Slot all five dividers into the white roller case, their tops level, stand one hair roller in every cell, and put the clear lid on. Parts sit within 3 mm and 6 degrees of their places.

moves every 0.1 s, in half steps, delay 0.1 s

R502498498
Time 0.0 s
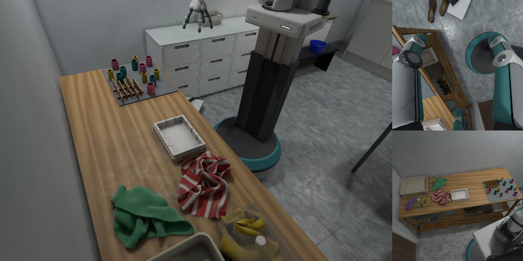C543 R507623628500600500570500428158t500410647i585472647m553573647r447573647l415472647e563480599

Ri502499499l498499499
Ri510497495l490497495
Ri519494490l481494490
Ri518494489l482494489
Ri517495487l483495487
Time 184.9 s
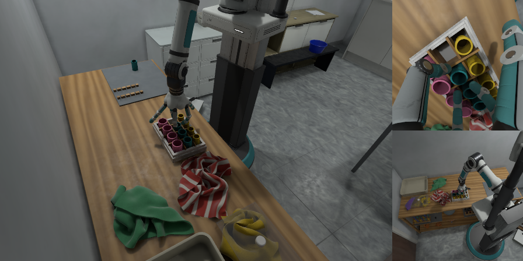C543 R484667450500600500552500415048t500468647i606466635m519525647r481525646l392465633e508513489

R452488593500506500500m500501500
R443496610500508500500i503499497l496499496
R440498617500512500500
R440498621500514500500
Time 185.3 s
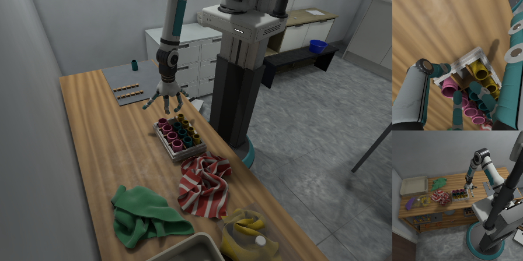C543 R474664471500600500547500412049t500467647i612464629m519526647r481526646l391465632e500507498

R438498621500516500500
R438498621502518500500
R440498621502518502500
R440498619502516502500
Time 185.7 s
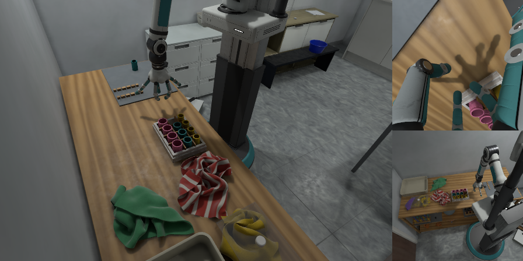C543 R460664496500600500536499407049t500467647i613463629m519526647r481526646l390465632e488505513

R440498619502516500500
R438500621500516500500
R438500621500516500500
R438498621502516500500
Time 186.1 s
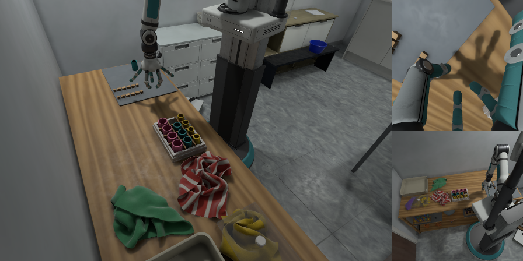C543 R447664522500600499525499403049t500467647i613463629m519526647r481526646l390465632e478505531

R438498619502518502500
R440498619502518502500
R440498619502516500500
R438498619502516500500
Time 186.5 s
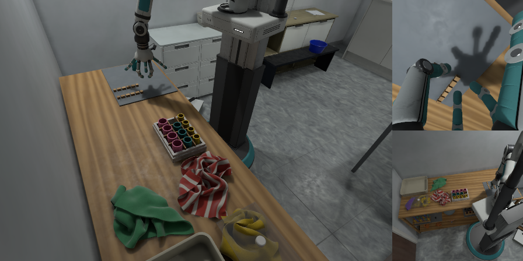C543 R434664548500600499512499401049t500467647i613463629m519526647r481526646l390465632e472506549

R438500617502516500500
R440500617502516500500
R440498617502516502500
R442496618502514502500
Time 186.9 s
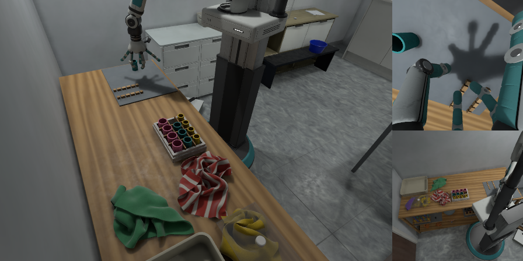C543 R421664573500600499500499400049t500467647i613463629m519526647r481526646l390465632e469512566

R445498612502510500500
R451502597
R462510576500502502500
R478518548500502502500
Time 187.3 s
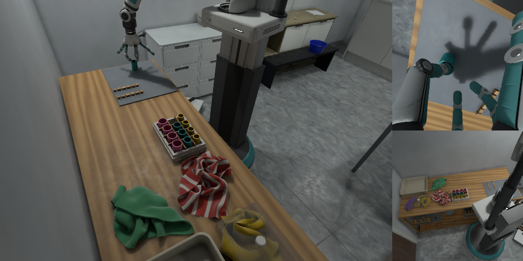C543 R409665596501600500494500400049t500467647i613463629m519526647r481526646l390465632e468520579

R491524523
R497516508
hold
hold
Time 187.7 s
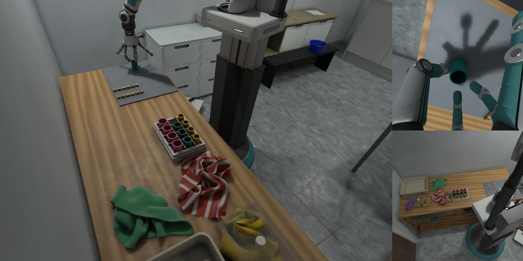C543 R406669601500600499493499400049t500467647i613463629m519526647r481526646l390465632e467526583

hold
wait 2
R504498497
hold
hold
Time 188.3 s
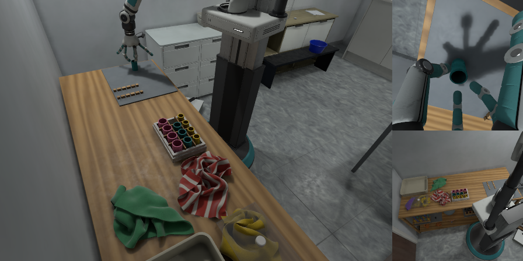C543 R407669601500600499493499400049t500467647i613463629m519526647r481526646l390465632e467526582

hold
R502508498t500504500m498497500r501498500l497499497
R502520498t500505500m497496500r504495500
R502524498t500505500m497496500r505493500
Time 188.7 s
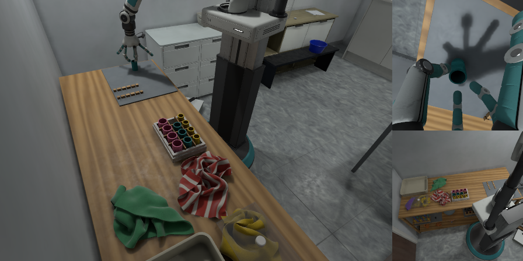C543 R407671600500600499493499400046t500470647i613463629m518525647r481525646l390465632e466528582

R502518498t500505500m497496500r503497500
R504510499t500505500m497496500r503496500
R502498500t500502499m499498499r501499499
R502478500t500506497i497501503m497495498r504495498l498499498
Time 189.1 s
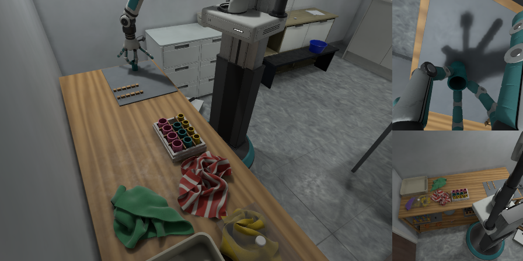C543 R407674600500600499493499400035t500475647i613463629m515521647r485521646l390465632e466530582

R504460497t500511495i494502505m495492496r506492496l501500501
R512440483t500513494i494502505m493491495r507491495l505501504
R521430464500498500500i494502505r506491495l506502505
R535432436500494500500i494502505l506502505
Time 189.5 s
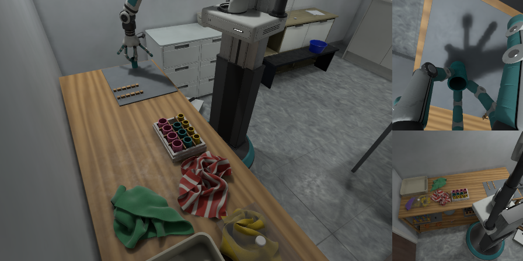C543 R408665598500600500494500400031t500477646i607465634m514520646r486520646l394465635e469519580

R548448411500492498500i494502505l505502504
R558468393500488498500i494502504
R561484385500486500500i494502504
R564494381500486500500i493502504l501500501
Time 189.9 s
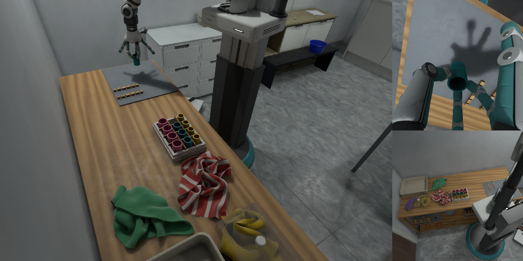C543 R417656581500600500500500400031t500477646i601467639m514520646r486519646l399467639e472508571

R564496381500484500500i493502504
R564498381498484500500
R564498381498484500500i495502502
R564498381498484500500
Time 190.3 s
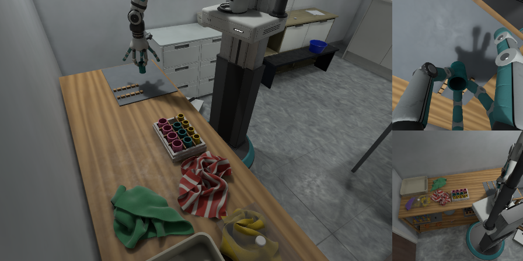C543 R430655555499600501511501401031t500477646i594470643m514520646r486519646l400467640e476501556

R566498381498484498500i497501501l501500500
R566498381498484498500
R564498381498484500500l502501501
R562498381498484500500r506490495l505502503
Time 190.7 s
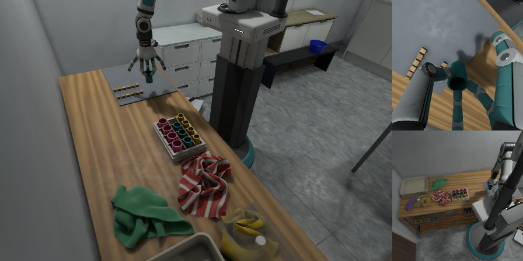C543 R445655526500600500524500403031t500477646i590471644m514520646r486519646l402468640e482498535

R564498381500484500500
R562498381498484500500
R562498381498484500500r507491495l503501501
R562500381498484500500
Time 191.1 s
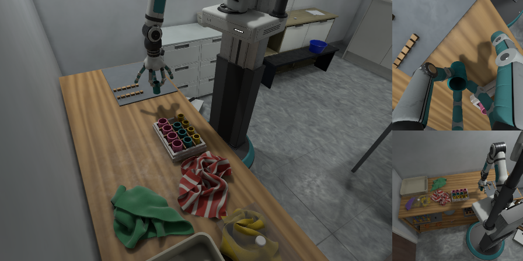C543 R457655503499600501534501406031t500477646i590471645m514519646r486519646l406469643e488497522

R562500381498484500500l503501501
R562498383498488498500l503501501
R559498387498492498500
R551504404498494500500
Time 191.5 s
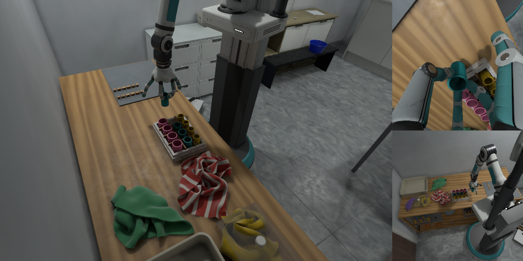C543 R470655477499600501544501410031t500477646i590471645m514519646r486519646l409471644e499499507

R540510423498496500500
R524518453
R511524477
R503516494
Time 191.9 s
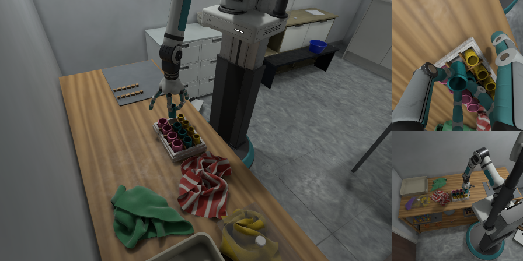C543 R479658460499600501547501412031t500477646i590471645m514519646r486520646l411471645e505504497

hold
hold
hold
hold
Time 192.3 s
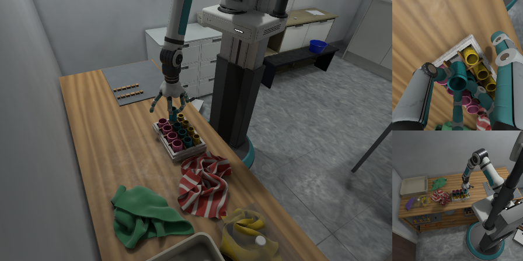C543 R480660459500600500547500412031t500477646i590471645m514519646r486520646l411471645e505505496

hold
R499500504
R497500506
hold
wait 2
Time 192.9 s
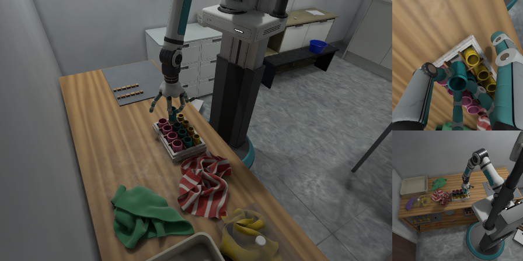C543 R479660459500600500547500412031t500477646i590471645m514519646r486520646l411471645e505506496

R500516502
R500534502t500511495m492493496r506490495
R500548502
R500550502
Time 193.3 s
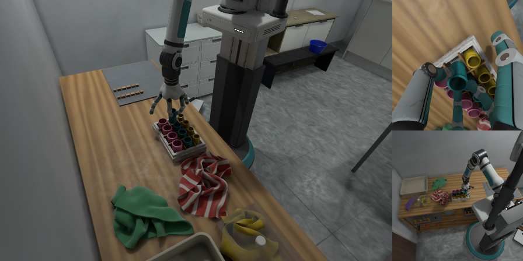C543 R479665459500600500547500412031t500477646i590471645m514520646r486519646l411471645e503511494

R499542504
R500528502
R500512502m494492496r508490495
hold
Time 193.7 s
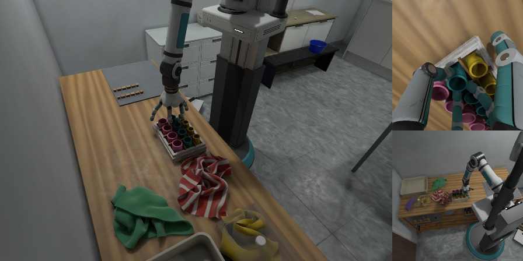C543 R479673459500600500547500412031t500477646i590471645m513520646r485519646l411471645e501516491

R500498502
hold
Rt500509496m495494497r506493496
Rt500503499m498498499r502497499
R500500502t500499500m500501500r499500500
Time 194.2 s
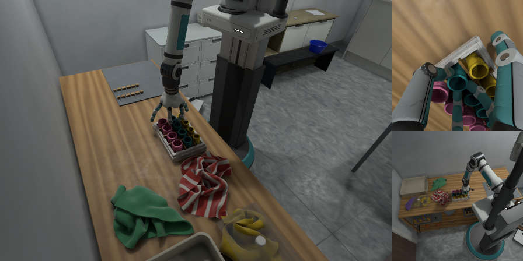C543 R479674459500600500547500412031t500476646i590471645m514519646r486519646l411471645e501517491

Rr499501500
Rm500501500
Rt500499500m501501500r500501500
Rt500497500i502500499m502503500r498503500l498500499
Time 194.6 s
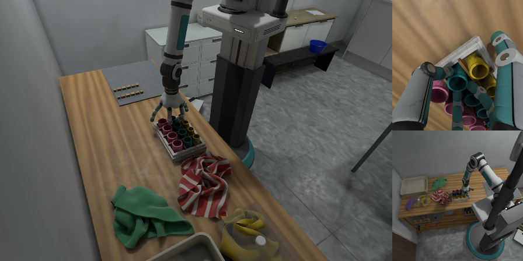C543 R479674459500600500547500412035t500475646i590471645m514521647r484520647l411471645e501517491

Rt500494500i509497496m503504500r497504500l491497495
R499492504i513496493l487496493
R501476504t500498500i513496492m503503500l483494489
R502458500500504500500i512496491l486495490
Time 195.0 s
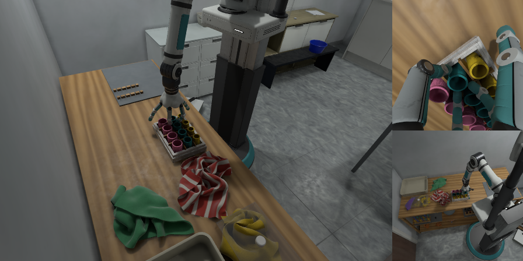C543 R479673459500600500547500412044t500469647i599468640m517524647r482524647l401468639e501516491

R507444493498522498500i510496492r500501500l490497492
R512438485494542497500i508497494
R517450478492556497500
R520466472492564499500
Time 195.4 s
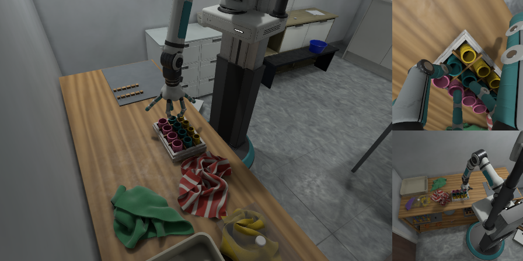C543 R481661456500600496522496402046t500469647i612464630m519526646r482525647l388464630e506506495

R522478467492566499500i501500499l499499499
R525484465492566499500
R525488465492566501500
R527492465492564503500i502499498
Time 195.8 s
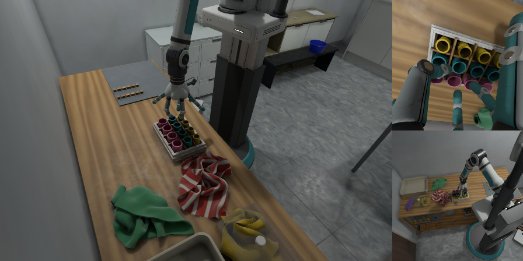C543 R486657449498600492478492403046t500469647i611464631m519526646r482525647l387463629e509504494

R526496467492558503500
R522498469494554503500
R520498470494554503500
R522498471494552503500
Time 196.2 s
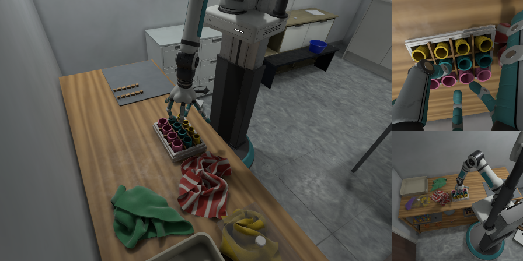C543 R491657441491599489440486421046t500469647i613463629m519526646r482525647l387463629e515504491

R522498471496550503500
R522500469495552505500
R525502465495554505500
R524508467498546504500
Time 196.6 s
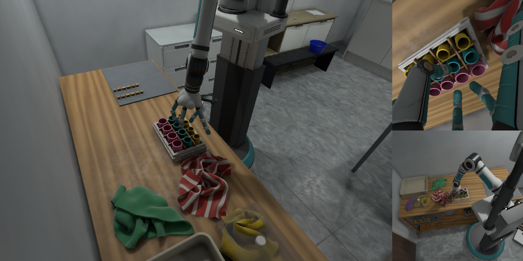C543 R496657433483598491413481454046t500469647i613463629m519526646r482525647l387463629e523507486

R520518472498530504500
R514518484498516502500
R507508495
hold
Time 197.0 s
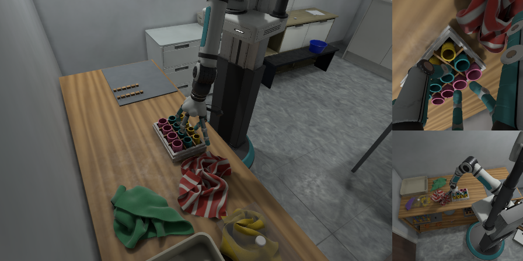C543 R499661428480598493408479468046t500469647i613463629m519526646r482525647l387463629e526511483

hold
hold
B500503500
B499507500
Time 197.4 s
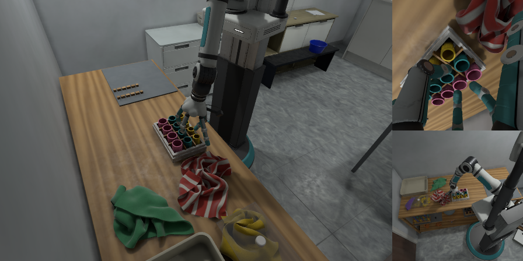C543 R499661428480598493408479468046t500469647i613463629m519526646r482525647l387463629e525511482

B498512500
B497517500
B496523500
B495527500
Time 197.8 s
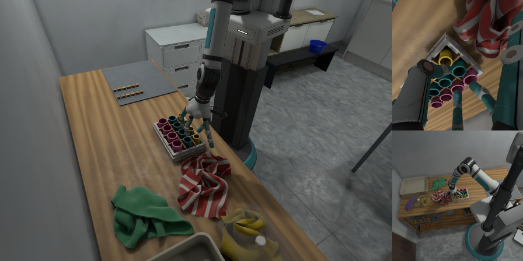C543 R504661425481598493408479468046t500469647i613463629m519526646r482525647l387463629e529511480

B495531500
B494536500
B494540500
B493543500
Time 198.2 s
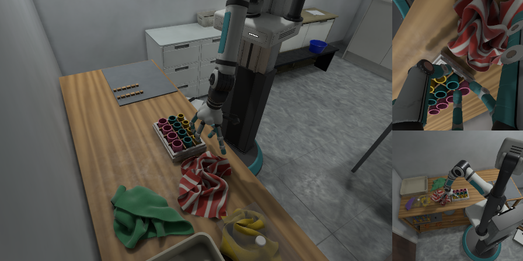C543 R515661416481598493408479468046t500469647i613463629m519526646r482525647l387463629e540511472

B492547500
B492550500
B492552500
B491554500
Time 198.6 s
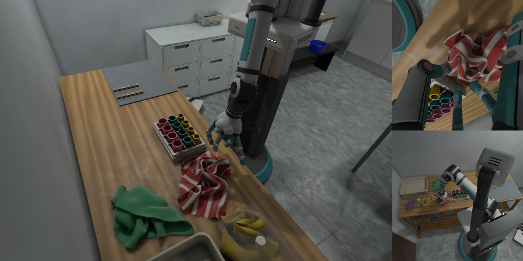C543 R532661404480598493408479468046t500469647i613463629m519526646r482525647l387463629e556511460

B490557500
B490558500
B491558500
B491559500
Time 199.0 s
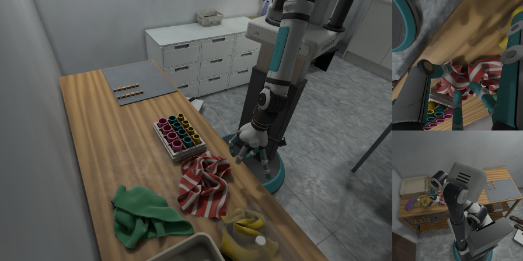C543 R555661387480598493408479468046t500469647i613463629m519526646r482525647l387463629e581511441

B490559500
B490559500
B491558500
B491556500
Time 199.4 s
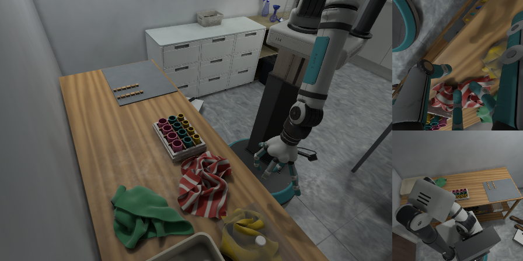C543 R573661374480598493408479468046t500469647i613463629m519526646r482525647l387463629e597511430

B491554500
B491552500
B492550500
B493546500
